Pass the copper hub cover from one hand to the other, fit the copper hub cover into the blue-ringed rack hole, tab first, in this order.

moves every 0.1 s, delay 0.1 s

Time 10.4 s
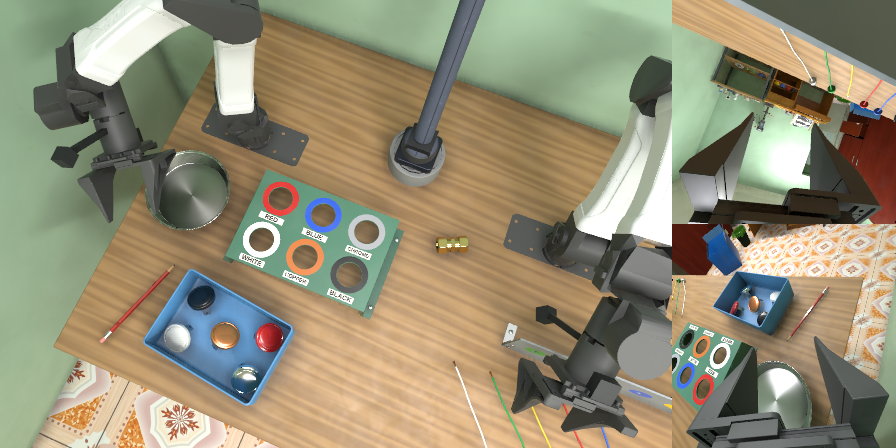C573 R423707316525561425403522486075 L572705242466551421594518470075

hold
R503500497501497502500
R507501492503491506500
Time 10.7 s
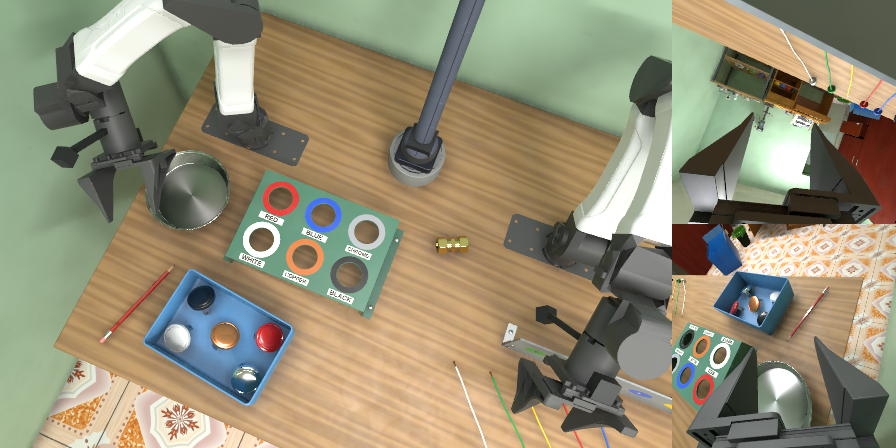C573 R423707315526562425404522485075 L572705242466551421594518470075

R511502488504486510500
R512503486505484512497
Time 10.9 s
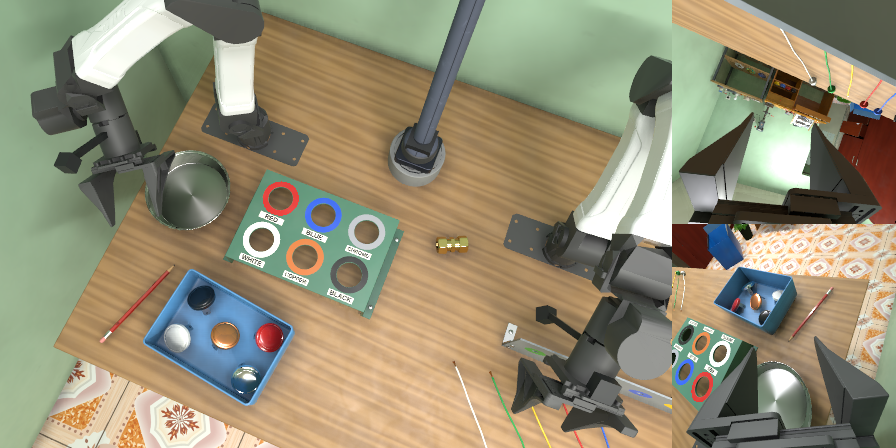C573 R425707313528565429404517477075 L572705242466551421594518470075

R513503486506484512500
R512503487506484512500
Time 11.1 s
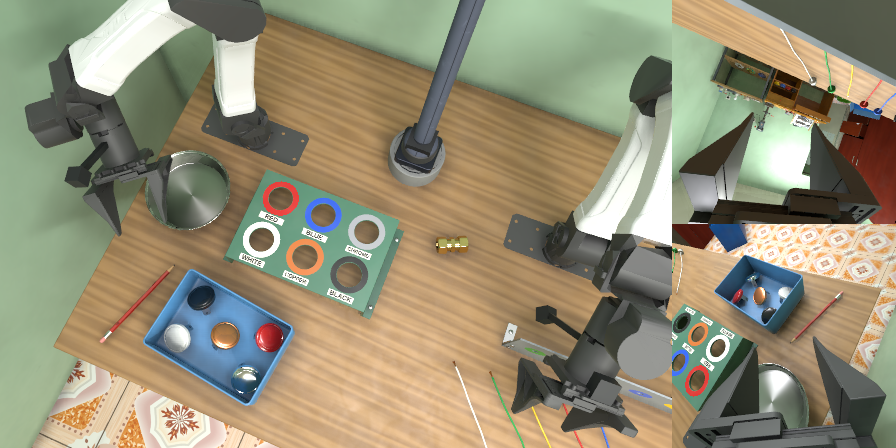C573 R428708311531570435406511467072 L572705242466551421594518470075

R511503487505483513500
R510503486505483513497
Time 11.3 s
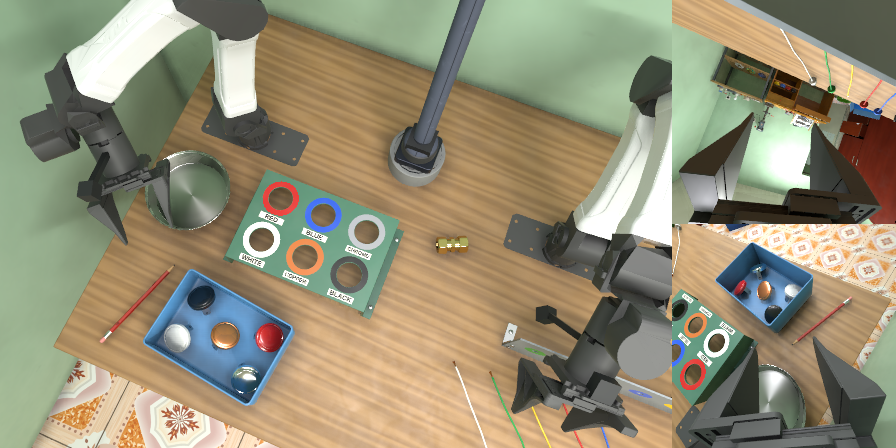C573 R431708308533574441410506457072 L572705242466551421594518470075

R510503484505483513500
R511503483505483513500
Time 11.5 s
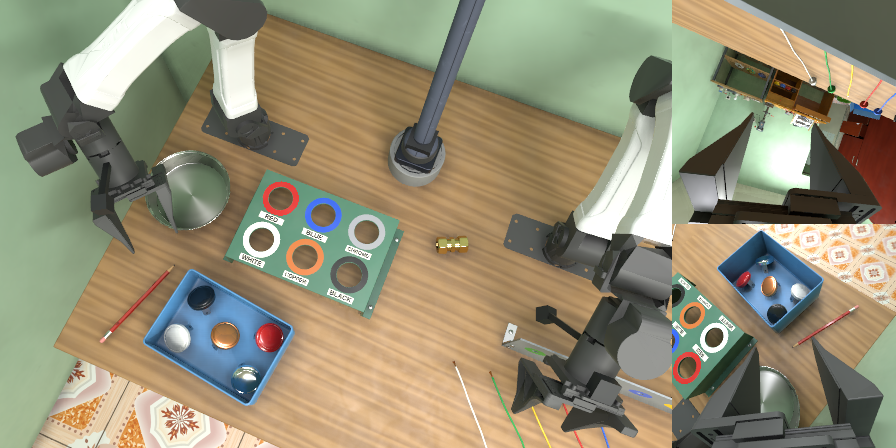C573 R433708306533579448415501447069 L572705242466551421594518470075

R511504483505483513500
R510504484505483513500
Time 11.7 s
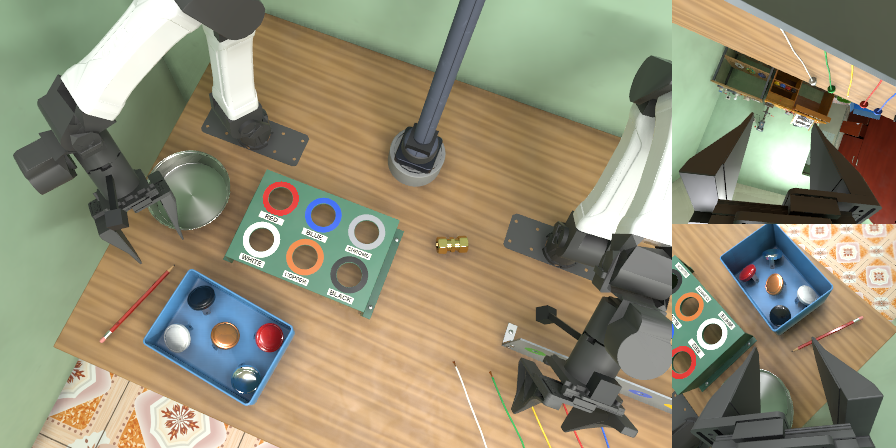C573 R436709303533583455422497438069 L572705242466551421594518470075

R509504484504484513500
R509504485504484513497
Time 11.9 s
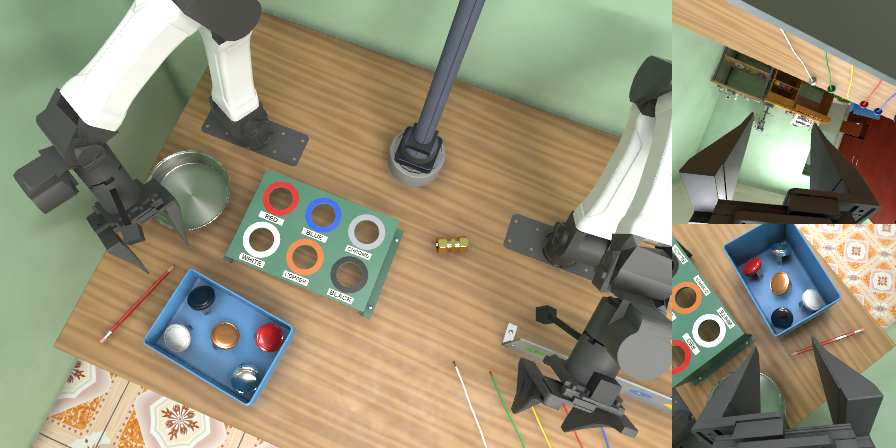C573 R438710300531587461429493430069 L572705242466551421594518470075

R509504485505483513500
R509503485505483513500
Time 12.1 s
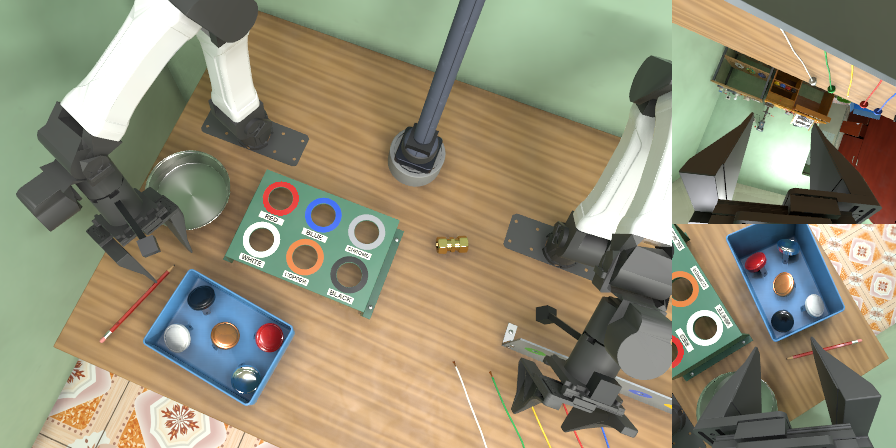C573 R439710297527590467438490422066 L572705242466551421594518470075

R510503485506483512500
R511502486506483512500
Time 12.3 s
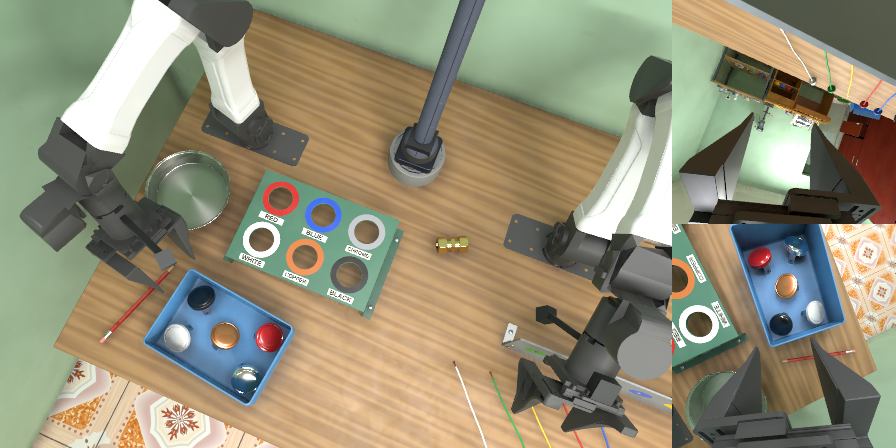C573 R441711294523593473447488416066 L572705242466551421594518470075

R512503485506483512500
R512503486506483512497
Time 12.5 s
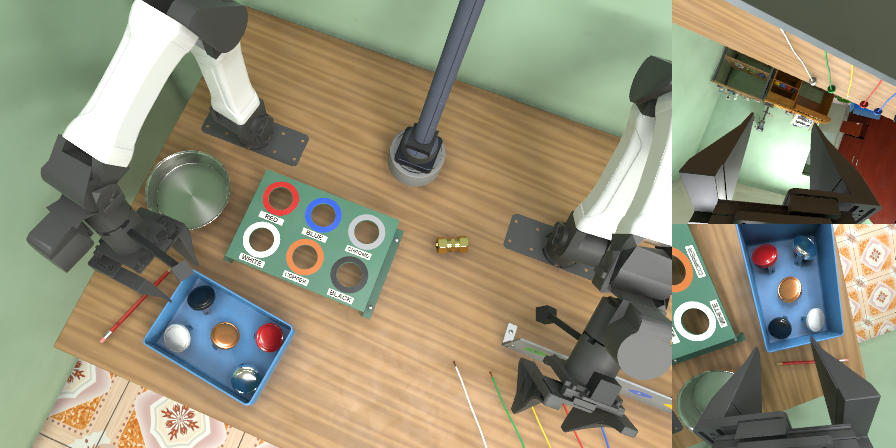C573 R443711291519596479458488410066 L572705242466551421594518470075

R512504486506483512497
R511504486506483512500
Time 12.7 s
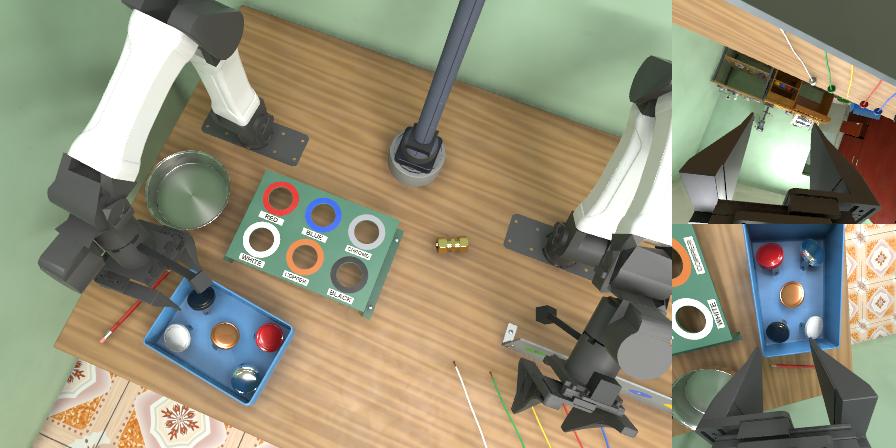C573 R446712289514598484469489405063 L572705242466551421594518470075

R511503486506483511500
R510503487506483511500
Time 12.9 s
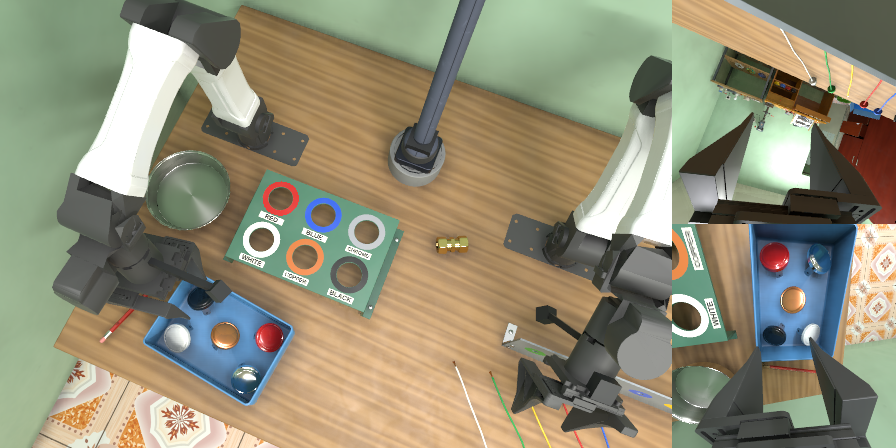C573 R448712286508599489481491402063 L572705242466551421594518470075

R511503487505483512500
R512503486505483512500
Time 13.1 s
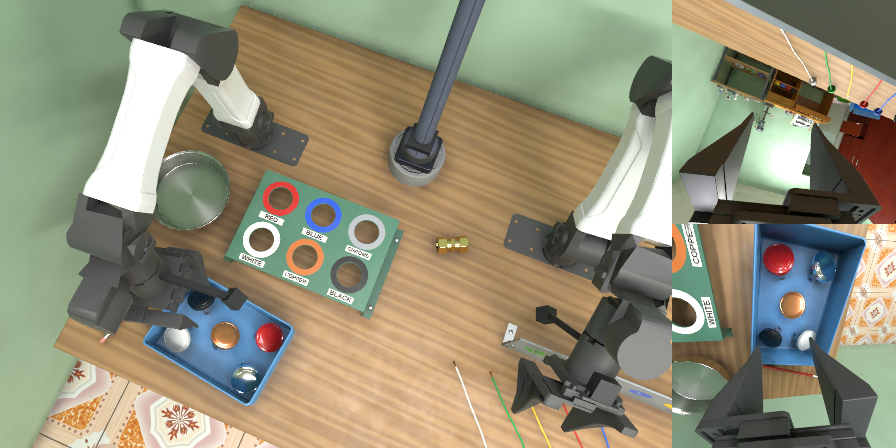C573 R450713283501600493492493401063 L572705242466551421594518470075

R512503486506483512500
R512504486506483512500
